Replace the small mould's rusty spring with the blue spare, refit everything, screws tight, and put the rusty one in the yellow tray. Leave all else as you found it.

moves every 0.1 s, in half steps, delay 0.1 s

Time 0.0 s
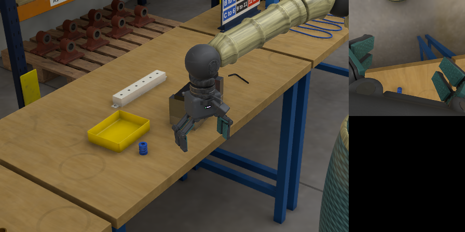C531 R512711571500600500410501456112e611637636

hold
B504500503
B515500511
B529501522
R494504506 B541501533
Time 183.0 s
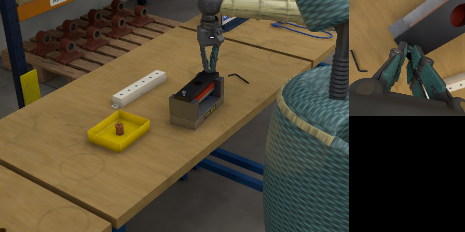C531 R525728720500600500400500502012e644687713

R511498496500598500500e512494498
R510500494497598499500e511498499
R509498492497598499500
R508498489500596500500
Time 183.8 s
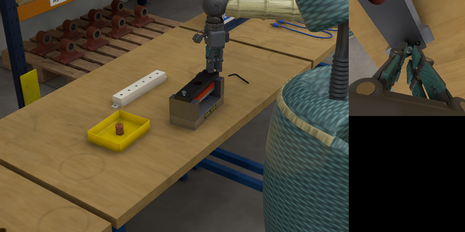C531 R528728716500600500494500600012e648685712

R498498488500598500500e502492499
R493498488500598500500e496496500
R491498489500598500500e496494500
R491498491498598501500e491492500
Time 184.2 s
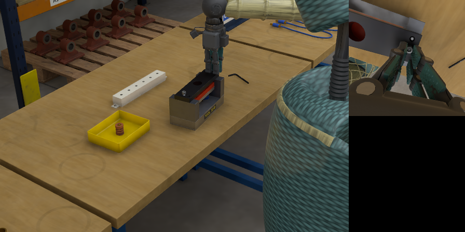C531 R527728714500600501564499577011e647683712

R489498492498598501500e491492500
R490498494500598500500e491492500
R488498495500598500500e491492500
R487498498500598500500e491492500
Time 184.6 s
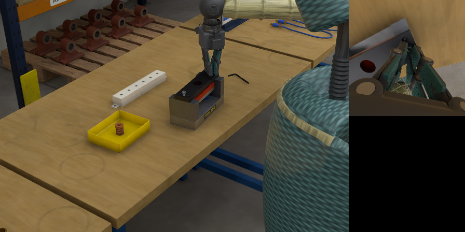C531 R525728713500600500598500522011e645682712

R487498501500598500500e487492501
R488498502500600500500e493488499
R489498504501594502500e493490499
R493498504501560502500
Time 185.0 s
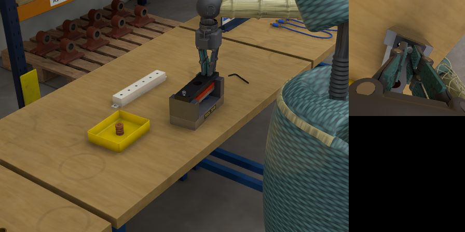C531 R522728713500600500582500442011e643679712

hold
hold
hold
R504498495500456500511
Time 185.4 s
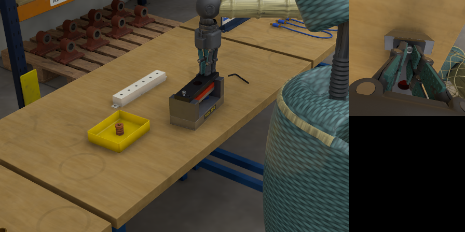C531 R522728713500600500576500435011e643679712

R510498494502414499500e509506500
R511500496502398499500e512512500
R511502496500398500500e512514500
R511500499500400500500e513508499
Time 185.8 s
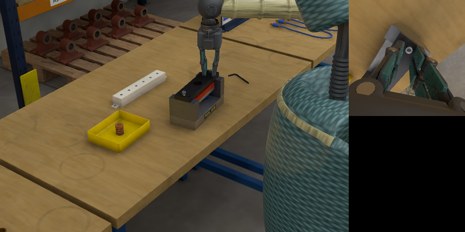C531 R525728713500600500600500501022e645681712

R512498500500400500500e509508500
R511500503500402500500e509510500
R510502506500402500500e509510500
R508500509500402500500e509506500
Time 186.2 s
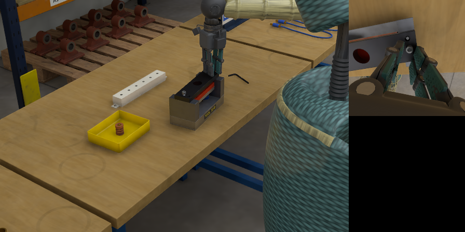C531 R527728714500600500572500569022e647683712

R506498510500402500500e504504500
R505498509502402499500e503508501
R503500510502402499500e503510501
R500500512500404500500e503508501
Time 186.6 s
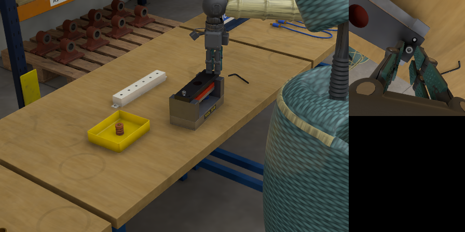C531 R528728716500600500506500600022e648684712

R497500511500402500500e498506501
R494498510500402500500e492508502
R493500508500402500500
R491500509500402500500
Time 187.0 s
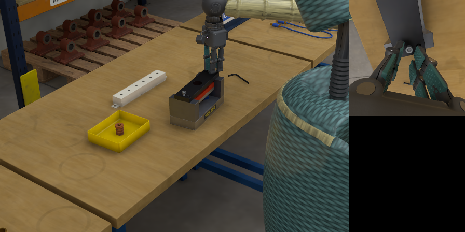C531 R527728719500600500436500577022e647686712

R491500508500404500500
R489498504500404500500e488506502
R487498501503402501500e488508502
R487500501503400501500e488508502
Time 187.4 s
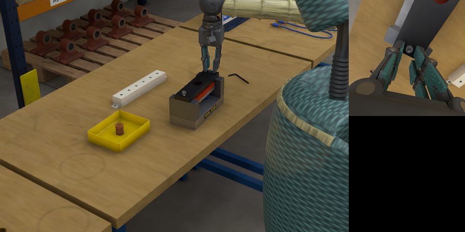C531 R525728720500600500401500513022e644687713

R487500498500400500500e488506502
R488500495500400500500e489502501
R489498492500398500500e489502501
R491498491500416500478e494504501
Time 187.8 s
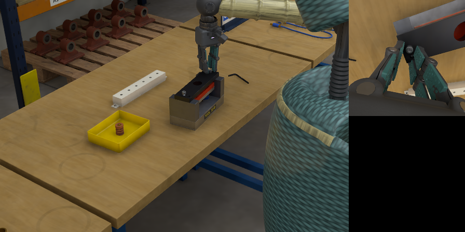C531 R522728719500600500420500440022e642688713

R499498498500492500500
R506500503500568500500
R510498506500598500500e511498499
R513498502500602500500e511500499
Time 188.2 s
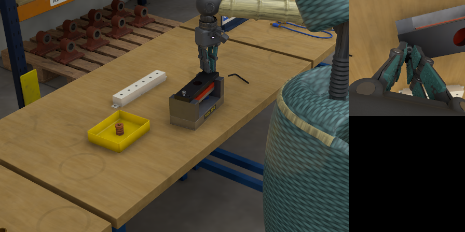C531 R523728720500600500406500466012e643687713

R512498500500602500500e511500499
R512498498500600500500
R511498496499598498500
R510498494499596498500
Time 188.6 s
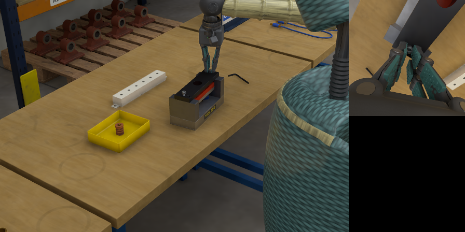C531 R526728719500600500409500540012e645686713

R509498492500598500500e508494498
R509498491500598500500e506502499
R506498490500598500500
R505498488500598500500
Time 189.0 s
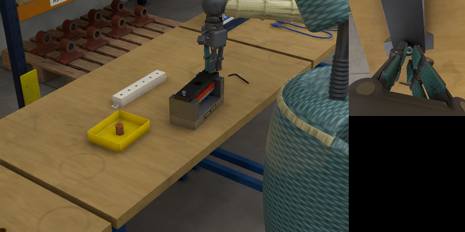C531 R528728718500600501460499592012e647685712

R502498487498598501500
R499498487498596501500e502494499
R498498488499598498500e494500501
R496498489499598498500
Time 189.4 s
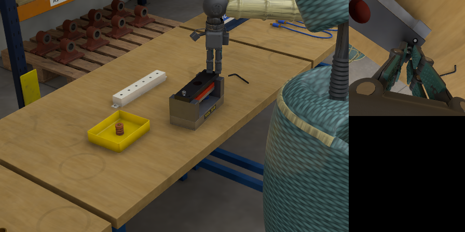C531 R528729715500600501533499594012e648684712

R494498490498598501500
R492498491499598503500
R489498492500598500500e491492500
R488498495500598500500e489498501
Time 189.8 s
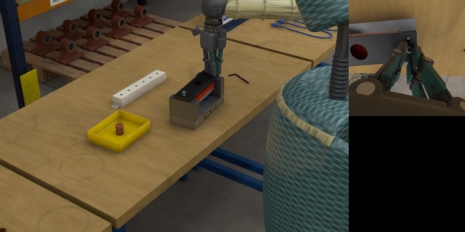C531 R526728713500600500588500547011e646682712

R486498496500598500500e489496501
R487498498500600500500e487492501
R488498500500588500500
R491498500500564500500
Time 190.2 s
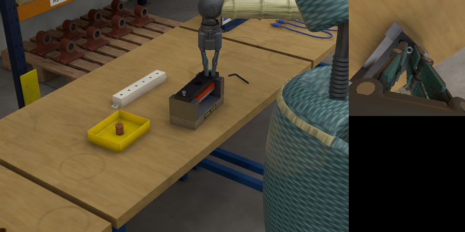C531 R524728713501600500598500478012e644680712

R494498501501544502500
R496498500501536502500
R496498500500534500500
R496498500500534500500
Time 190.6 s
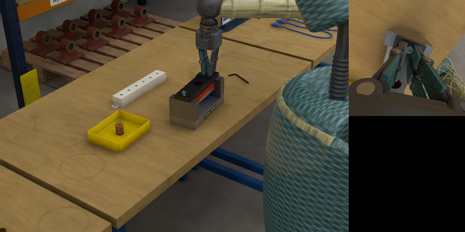C531 R523728713500600500587500450012e643679712

R497498502500534500500e498504501
R497498502500526500500
hold
hold
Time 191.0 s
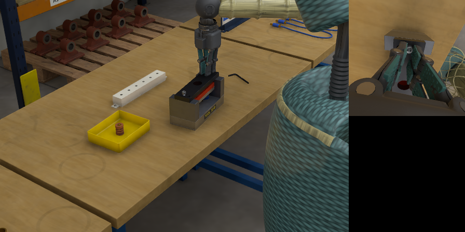C531 R522728714500600500576500435011e642679712

hold
hold
R504498495500458500510
R508498493500414500500
R511500496500400500500e512510500
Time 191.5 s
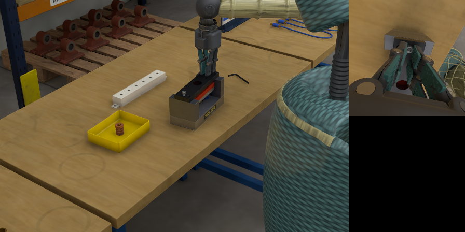C531 R523728713500600500588500453021e643679712

R512500498500400500500e512514500
R513502499501400502500e513512499
R512498500501400502500e513510499
R511498503500402500500e509508500
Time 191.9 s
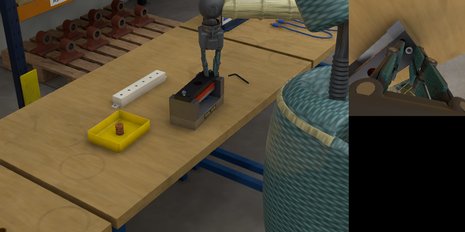C531 R526728713500600500596500528022e646682712

R510500506502400499500e504508500
R508500509502400499500e509506500
R508498509500400500500e504506500
R504500507500414500478e504506500
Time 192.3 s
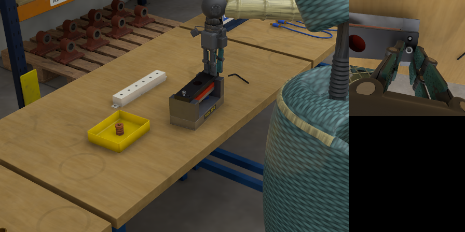C531 R528728715500600500551500586022e648684712

R500500500500484500500e500502500
R496500493500560500500
R492498491500594500500
R492498491500600500500e491494500
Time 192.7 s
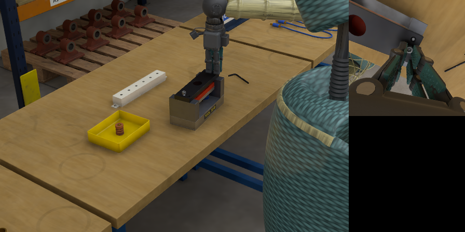C531 R527728714500600500555500584011e647682712

R500500500500492500500e500502500
hold
hold
hold
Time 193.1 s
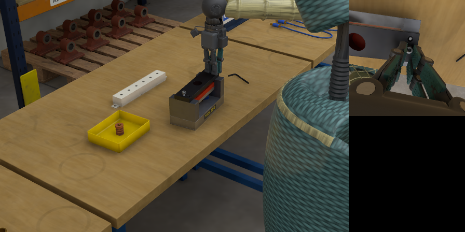C531 R527728714499600500560500580011e647683712

hold
R500500500500500500513
R500502500
hold
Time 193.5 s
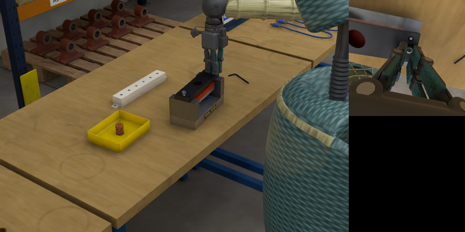C531 R527729714499600500559500581022e648683712

R499500498
hold
R499496498502494499500
R502486503502460499500
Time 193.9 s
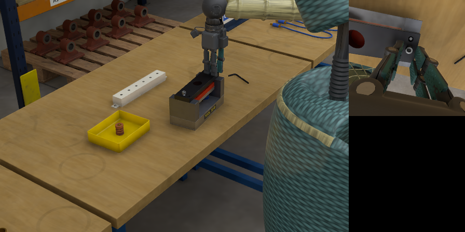C531 R527729714500600500558500582024e647683712

R503474505500422500500
R493468492500404500500e489496501
R477466472500396500500e472498504
R462478453500394500500e459496505
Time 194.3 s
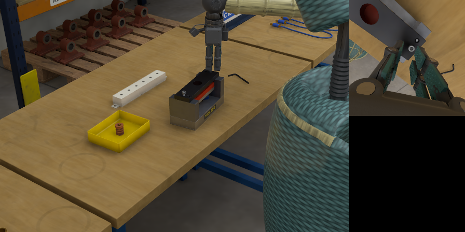C531 R526722712500600500494500600024e645682712

R453492441500394500500e453500506
R451500438502394499500e446500505
R449500437502394499500e443500505
R446500432500394500500e437500503
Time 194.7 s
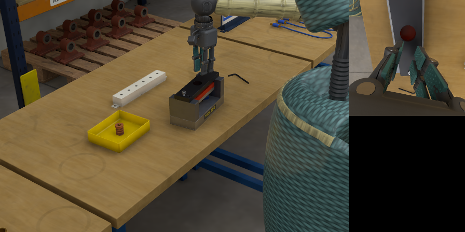C531 R515721699500600501423500564024e633681713

R445498430500394500500e435504502
R447500431500396500500e434506501
R448500433499396498500e433506499
R457500444499412498500
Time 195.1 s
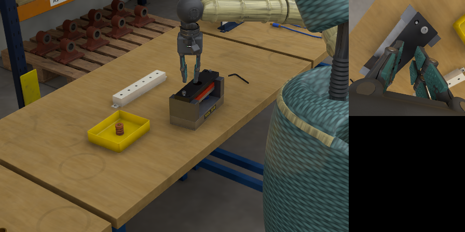C531 R504721684500600501401501489024e619682713

R469500460498436501500
R486500478498464501500
hold
R500500500500498500500
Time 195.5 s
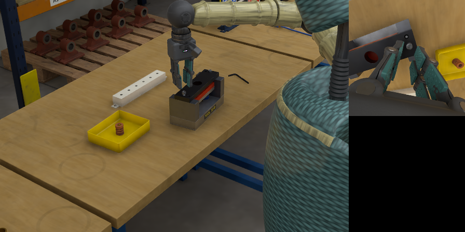C531 R500722678501600500409501459024e613682713

hold
R499498498500498500500
R495504498500474500500
R492512498501442502500e491516500
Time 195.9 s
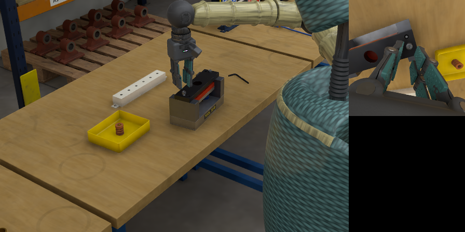C531 R499722678501600500413501451024e613682713

R490520494500426500500e489522501
R492524493500422500500e489524501
R493522492500422500500e494518501
R495520491500424500484e494518501
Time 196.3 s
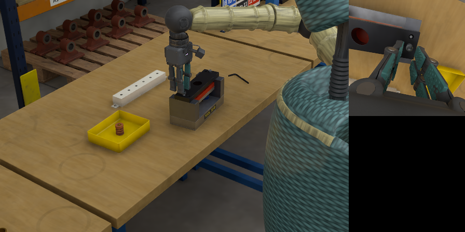C531 R497726677500600500455500411024e611687713

R498512492500448500500
hold
hold
R500502500500504500500
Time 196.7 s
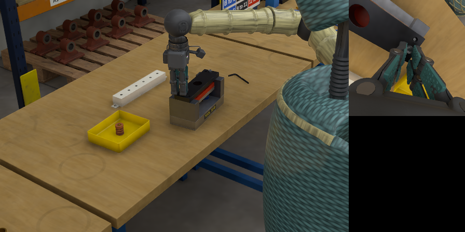C531 R497728676500600500476500403012e610688713

R502502503500536500500
R505504509500576500500
R508504509500598500500e512496500
R509504509500604500500e514498501
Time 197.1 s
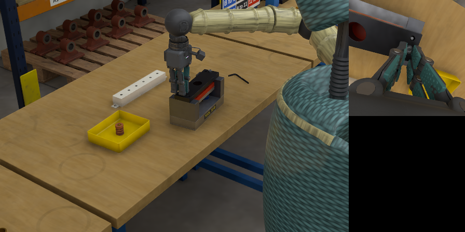C531 R498728678500600500434500424012e612687713

R511504508500604500500e514496501
R512504505500604500500e514494501
R513504502500604500500e516488500
R513504499500604500500e513488499
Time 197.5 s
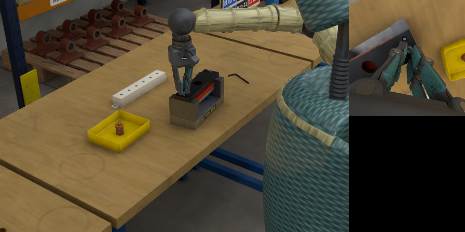C531 R500728679500600500400500492012e615685713

R512504498500602500500e513490499
R511504496499600498500e509492500
R509504492499600498500e509488500
R509502491500600500500e506488499
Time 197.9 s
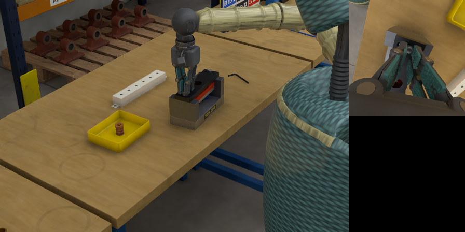C531 R503728678500600500417500555012e617684713

R506502490500600500500e506488499
R505502488499600498500e502490499
R502502487499600498500e499488498
R500502488500598500500e499488498
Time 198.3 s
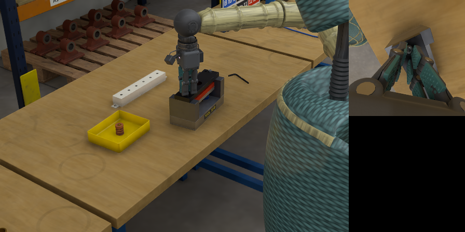C531 R504728676500600500486500599012e618680713

R498502488500598500500e496486497
R496502489498598501500e494486497
R492502491498598501500e494486497
R491502491498598501500e494484497
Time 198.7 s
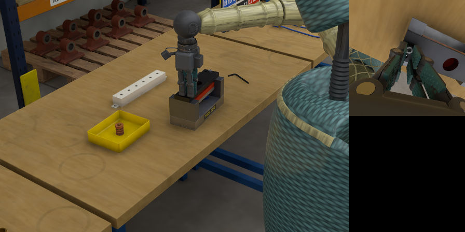C531 R504728673500600500556500583012e617677712

R489502492500600500500e489486497
R487502493500598500500e489486497
R486502496500600500500e489486497
R486502499500602500500e489486497
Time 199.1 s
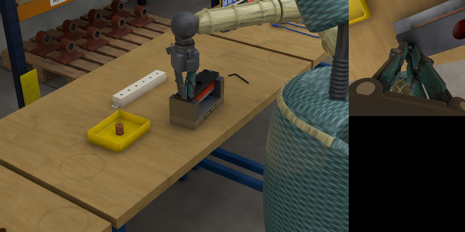C531 R502728672500600500595500531012e615674712

R487502501498602501500e493480495
R488502502500596500500e494486497
R492502502500560500500e496490497
Re500498500
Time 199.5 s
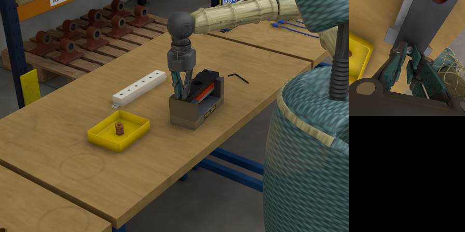C531 R499728672500600500591500458012e613670711

hold
hold
R504502500500458500510
R511502499500414500500
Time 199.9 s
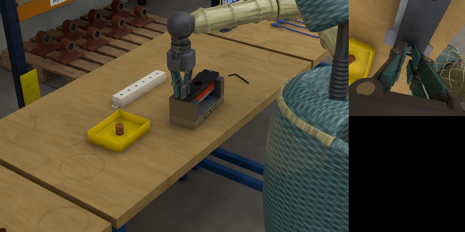C531 R499728672500600500595500469012e613671711

R512502500500398500500e512518505
R513500502500396500500e513526507
R513498502500398500500e512520505
R511498503500400500500e514512504
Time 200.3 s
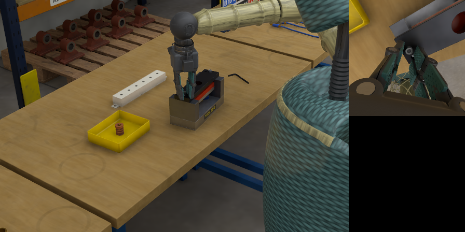C531 R502728672500600500589500545022e616675712

R508500507500402500500e509518504
R508500509500402500500e509518504
R506500510500402500500e508512502
R503500510500404500500e506516503
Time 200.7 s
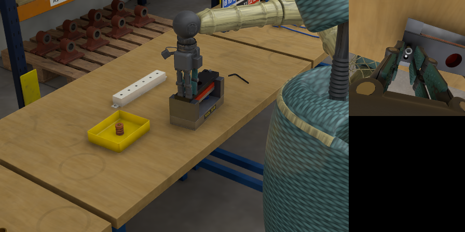C531 R504728674500600500535500594022e618678713

R501500511500402500500e504516503
R500500512500402500500e501514502
R497500511500402500500e501510502
R494500510500402500500e497514502
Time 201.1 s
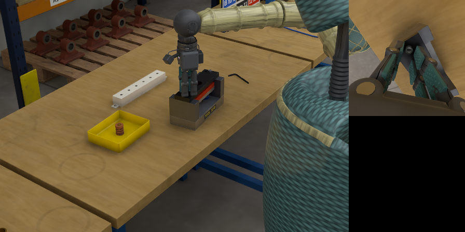C531 R504728677500600500462500592022e618681713

R491500509500402500500e494512501
R491500508500402500500e494510501
R490498506501402502500e491512500
R489500504501402502500e491510500
